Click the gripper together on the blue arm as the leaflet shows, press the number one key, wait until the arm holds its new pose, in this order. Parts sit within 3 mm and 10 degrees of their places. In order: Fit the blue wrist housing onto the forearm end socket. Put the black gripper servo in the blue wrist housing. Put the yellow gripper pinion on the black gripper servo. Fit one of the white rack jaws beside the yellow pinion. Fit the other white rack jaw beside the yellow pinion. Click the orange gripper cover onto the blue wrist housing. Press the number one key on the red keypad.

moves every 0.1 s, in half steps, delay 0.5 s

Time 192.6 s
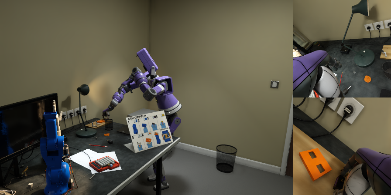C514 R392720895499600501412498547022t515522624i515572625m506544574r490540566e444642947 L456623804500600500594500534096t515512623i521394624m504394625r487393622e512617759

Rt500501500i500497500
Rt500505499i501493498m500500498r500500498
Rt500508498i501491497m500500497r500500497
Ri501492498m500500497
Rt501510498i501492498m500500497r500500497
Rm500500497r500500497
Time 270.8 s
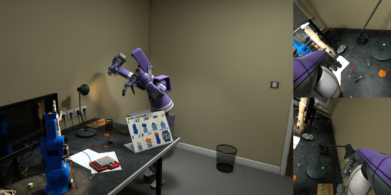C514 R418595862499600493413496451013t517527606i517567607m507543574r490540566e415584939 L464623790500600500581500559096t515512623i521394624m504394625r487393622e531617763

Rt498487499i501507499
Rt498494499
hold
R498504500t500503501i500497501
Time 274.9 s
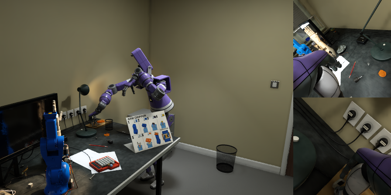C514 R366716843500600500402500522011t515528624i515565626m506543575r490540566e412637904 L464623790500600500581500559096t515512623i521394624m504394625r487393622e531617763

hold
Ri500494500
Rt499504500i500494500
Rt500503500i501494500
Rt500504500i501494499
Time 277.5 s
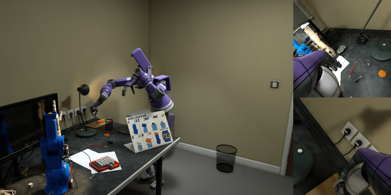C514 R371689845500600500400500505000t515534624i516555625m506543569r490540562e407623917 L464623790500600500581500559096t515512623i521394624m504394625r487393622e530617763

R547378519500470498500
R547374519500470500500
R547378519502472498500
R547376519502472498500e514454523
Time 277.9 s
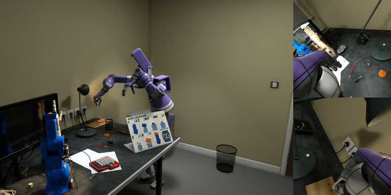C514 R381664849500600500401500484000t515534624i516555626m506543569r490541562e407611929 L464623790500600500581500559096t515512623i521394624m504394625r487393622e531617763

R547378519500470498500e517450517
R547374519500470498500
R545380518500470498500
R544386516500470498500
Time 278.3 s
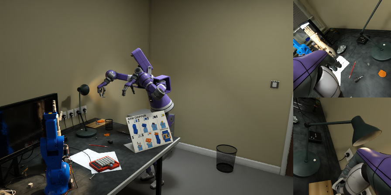C514 R391639853499600500407499464000t515534624i516555626m506543569r490541562e410602938 L464623790500600500581500559096t515512623i521394624m504394625r487393622e530617763

R536404515500472498500
R530416512500472500500
R523442510500476500500
R517458507500482500500
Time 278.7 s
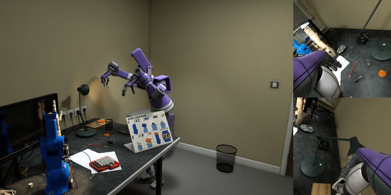C514 R401613857500600500416500446000t515534624i516555626m506543569r490541562e413592941 L464624790500600500581500559096t515512623i521394624m504394625r487393622e530618763

R508478503500490498500e504488499
Re504492503
R500500500
hold
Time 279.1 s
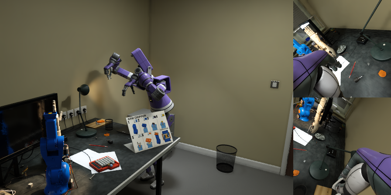C514 R409593861500600500429500430000t515534624i516555626m506543569r490541562e415585940 L464623790500600500581500559096t515512623i521394624m504394625r487393622e530618763

B499500500
B494502501
B485505503
B474508505
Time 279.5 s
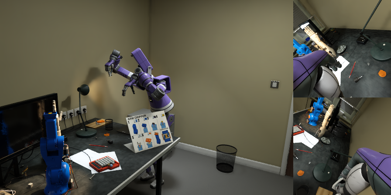C514 R411587862500600500435500424000t515534624i516555626m506543569r490541562e416583940 L464623790500600500581500559096t515512623i521394624m504394625r487393622e530617763

B463511506
R507496503500500502500 B454514508
B447516509
B440518510
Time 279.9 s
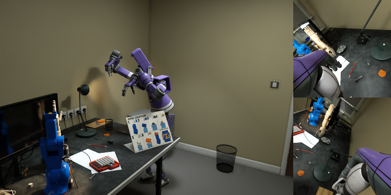C514 R411587862501600500435500424000t515534624i516555626m506543569r490541562e416583940 L464624790500600500581500559096t515512623i521394624m504394625r487393622e531617763

B437518511
B434519512
B434519512
B434520511
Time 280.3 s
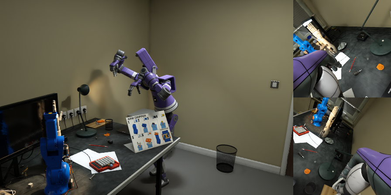C514 R425587865500600500437500423000t515534624i516555626m506543569r490541562e429583943 L480623794500600500580500560096t515512623i521394624m504394625r487393622e547617768

B437519511
B442517510
B449515509
R496502499 B459512507
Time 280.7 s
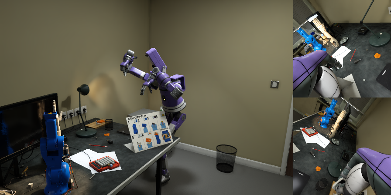C514 R452587871500600500439500421000t515534624i516555626m506543569r490541562e453583950 L509623802500600500578500563096t515512623i521394624m504394625r487393622e576617778

B467510506
B477507504
B488504503
B498502503
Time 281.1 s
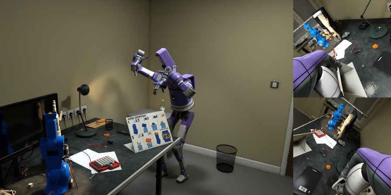C514 R479587878500600500442500419000t515534624i516555626m506543569r490541562e477583957 L538623811500600500576500565096t515512623i521394624m504394625r487393622e606617789

B504504506
B507508512
B509512519
B512516526
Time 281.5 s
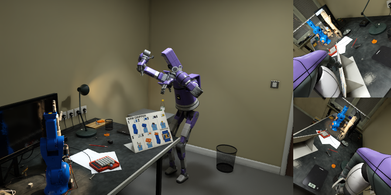C514 R493587882500600500443500418000t515534624i516555626m506543569r490541562e490583961 L553623816500600500574500567096t515512623i521394624m504394625r487393622e622617796

Rt501502499i501496498 B515520532
B518524537
B520527542
B522530547
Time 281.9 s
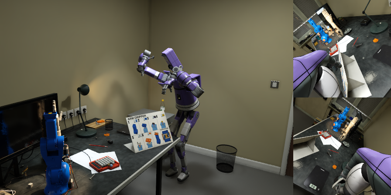C514 R494587879500600500445500417000t515534624i516555626m506543569r490541562e490583957 L555624814500600500573500568096t515512623i521394624m504394625r487393622e625617794

B524534553
B526536555
B528539559
B529540562
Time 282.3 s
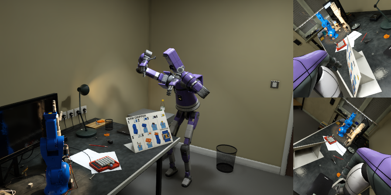C514 R499587859500600500452500412000t516534624i516555626m506543569r490541562e488583937 L566623800500600500567500574096t515512623i521394624m504394625r487393622e637617787

B529540563
B530542565
B530542565
B530542565
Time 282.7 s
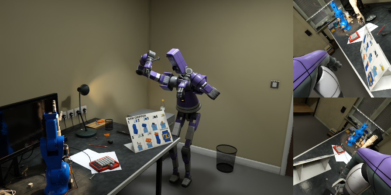C514 R511587828500600500465500406000t516534624i516554625m506543569r490541562e489583904 L586623779500600500556500583096t515512623i521394624m504394625r487393622e658617776

B530542565
B529541563
B529539561
B528538558
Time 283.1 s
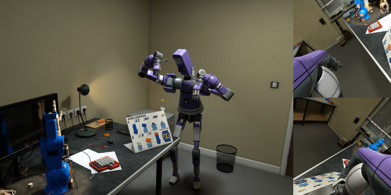C514 R533587792500600500483500401000t516534624i517554625m506543569r490541562e497583862 L615623757500600500539500592096t515512623i521394624m504394625r487393622e686617768

B526536555
B524533552
B522530547
B520527543
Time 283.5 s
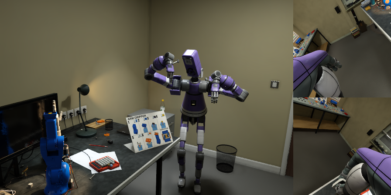C514 R561587759500600500502500400000t516534624i517554625m506543569r490541562e513583821 L649624740500600500522500598096t515512623i521394624m504394625r487393622e716617764

B518524538
B516520532
B513516525
B509512519
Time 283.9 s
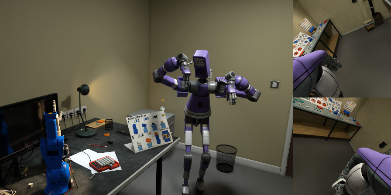C514 R591587735500600500518500402000t516534624i517554625m506543569r490541562e533583789 L680624731500600500505500600096t515512623i521394624m504394625r487393622e743617766

B506508513
B503504507
B502501501
B504501497
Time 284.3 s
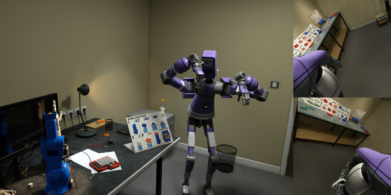C514 R613587722500600500529500404000t516534624i517554625m506543569r490541562e549583770 L702624728500600500494500600096t515512623i521394624m504394625r487393622e760617770

B507502495
B511503493
B515503491
B518504488
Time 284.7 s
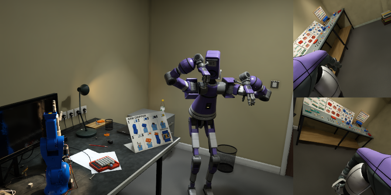C514 R622587718500600500533500406000t516534624i517554625m506543569r490541562e556583763 L710624728500600500490500600096t515512623i521394624m504394625r487393622e767617771

B522505486
B525506483
B528506482
B531507480
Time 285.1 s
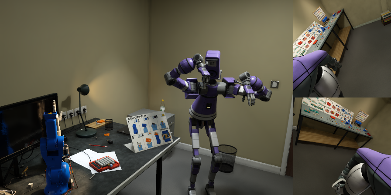C514 R620587717500600500532500405000t516534624i517554625m506543569r490541562e556583761 L709623725500600500491500600096t515512623i521394624m504394625r487393622e767617768

B535507478
B539508474
B541509473
B543509471
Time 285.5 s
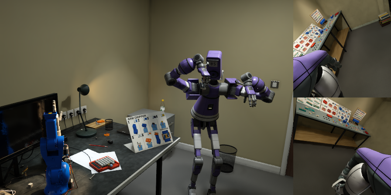C514 R619587710500600500528500404000t516534624i517554625m506543569r490541562e556583757 L708623715500600500495500600096t515512623i521394624m504394625r487393622e767617755

B546510469
B550510468
B554511465
B555511464
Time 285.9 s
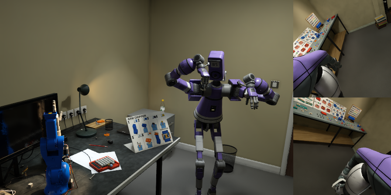C514 R615587698500600500521500402000t516534624i517554625m506543569r490541562e555583750 L704623697500600500502500600096t515512623i521394624m504394625r487393622e766617734

B557511462
B560512461
B563512459
B566513457
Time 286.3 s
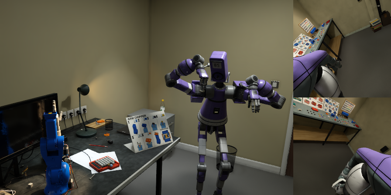C514 R609587684500600500513500401000t516534624i517554625m506543569r490541562e554583740 L698623675500600500511500599096t515512623i521394624m504394625r487393622e763617706

B566513457
B568513456
B570514454
B571514453
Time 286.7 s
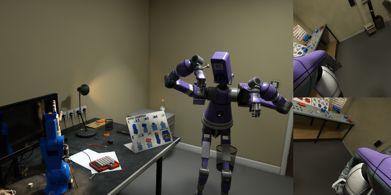C514 R600587667500600500502500400000t516534624i517554625m506543569r490541562e552583729 L688623648500600500521500598096t515512623i521394624m504394625r487393622e755617672

B573514452
B575514451
B576514451
B577514449
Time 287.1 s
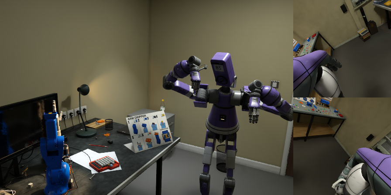C514 R588587648500600500489500401000t516534624i517554625m506543569r490541562e547583715 L672623618500600500533500594096t515512623i521394624m504394625r487393622e742617633

B578515449
B577515450
B578515449
Rt501504499i500498499 B579514448
